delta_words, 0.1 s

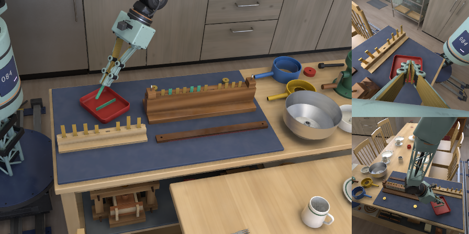R -176 954 1158, -44 79 -42, -69 0 72, 1. Base. Camera 1081, 5 69 72, 100 -8 0

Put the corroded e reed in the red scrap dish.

R left 9 down 10 tipleft 1 close 1 B500500500
